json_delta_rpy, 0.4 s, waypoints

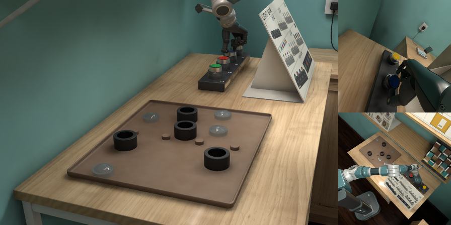R -188 -731 72, 0 -1 -100, -100 -3 0, 29, tips 16 17 107, 16 77 108, 6 44 74, -10 41 65, -21 40 58. Base. Camera 1167 64 494, -71 -58 -39, -62 78 -3

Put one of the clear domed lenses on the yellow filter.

{"arm": {"position": {"x": -0.7, "y": 0.4, "z": 5.3}, "thumb": {"thumb_x": -0.3, "thumb_y": -0.5, "thumb_z": 0.0}, "index": {"index_x": -0.2, "index_y": 0.7, "index_z": 0.0}, "middle": {"middle_x": 0.0, "middle_y": 0.0, "middle_z": 0.1}, "ring": {"ring_x": 0.0, "ring_y": -1.0, "ring_z": 1.0}, "little": {"little_x": 0.4, "little_y": 0.1, "little_z": 0.4}}, "base": {"forward": 0.1, "left": 0.0, "turn_left": 0.0}}
